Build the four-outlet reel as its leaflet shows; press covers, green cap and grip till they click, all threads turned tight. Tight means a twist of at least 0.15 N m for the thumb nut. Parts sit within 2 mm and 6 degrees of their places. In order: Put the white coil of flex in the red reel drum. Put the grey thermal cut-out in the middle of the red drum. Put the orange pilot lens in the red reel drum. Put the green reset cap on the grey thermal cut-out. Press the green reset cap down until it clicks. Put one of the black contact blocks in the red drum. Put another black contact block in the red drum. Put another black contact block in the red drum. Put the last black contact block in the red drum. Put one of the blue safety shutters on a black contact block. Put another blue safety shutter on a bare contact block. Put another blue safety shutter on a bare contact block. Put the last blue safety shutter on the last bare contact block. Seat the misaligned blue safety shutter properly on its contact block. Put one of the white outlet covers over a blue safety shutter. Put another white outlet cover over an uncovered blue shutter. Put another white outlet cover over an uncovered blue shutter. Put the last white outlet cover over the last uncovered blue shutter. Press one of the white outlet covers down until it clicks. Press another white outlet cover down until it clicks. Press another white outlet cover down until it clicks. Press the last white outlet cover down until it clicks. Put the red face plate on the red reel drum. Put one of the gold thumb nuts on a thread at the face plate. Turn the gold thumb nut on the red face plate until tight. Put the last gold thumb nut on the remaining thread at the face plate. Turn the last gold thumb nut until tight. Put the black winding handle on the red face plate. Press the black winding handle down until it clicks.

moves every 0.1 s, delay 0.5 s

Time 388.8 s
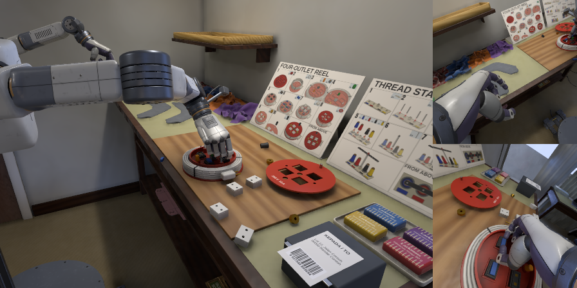C523 R508596447521598506545496411011t517526606i518559609m507545564r490542558l478541552e468526390 L382550567510593464405498469027t515486624i521423625m506466576r491468567l480466561e277530563

R500486500m500500505r500500502
R498481501499497501500t500501500r500500502l500500502e498486497
R493482503499492502500r500500502e498487496
R490487505498487502500
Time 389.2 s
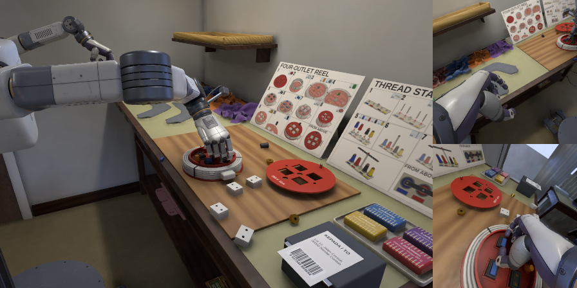C523 R508596447521598506545496411015t517525606i517566608m507544568r490542560l478541554e468526390 L382550567510593464405498469027t515486624i521423625m506466576r491468567l480466561e277530563

R489493505497483503500l501500501
R490497505496481503500r500499501
R489499504496480504500
R489499505496479503500l500499501
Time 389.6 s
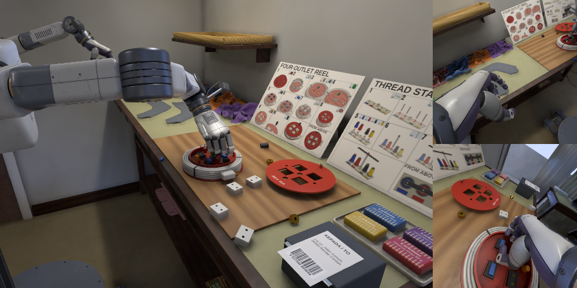C523 R507591447520598506547496412013t517528606i518567608m507543574r490542563l478541557e468523389 L382550567510593464405498469027t515486624i521423625m506466576r491468567l480466561e277530563

R488499505496479503500r500499501e498495492
R488500505497479503500e497493490
R487500505497480504500
R487500506496480504500l501500500
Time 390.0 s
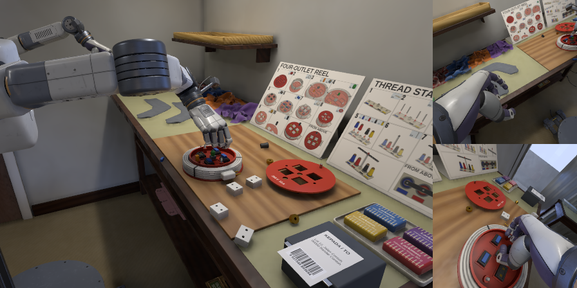C523 R503588449515599506566495425012t517528606i518567608m507543574r490542565l478540558e467521386 L382550567510593464405498469027t515486624i521423625m506466576r491468567l480466561e277530563

R487500506495480503500
R487500506495480502500
R487500506496480501500
R487500506496480500500
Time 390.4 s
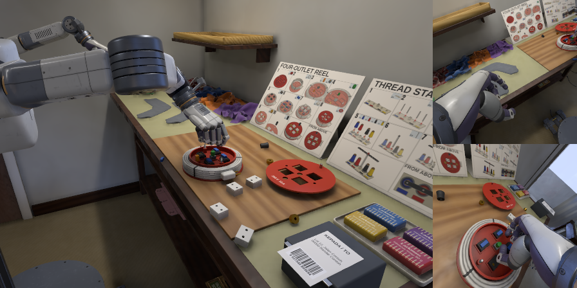C523 R498588451509600504585495447012t517528606i518567608m507543574r490540566l478539559e466519382 L382550567510593464405498469027t515486624i521423625m506466576r491468567l480466561e277530563

R487500506495479500500e498495495
R487500506495479501500
R486500507495479501500
R486501506495480501500
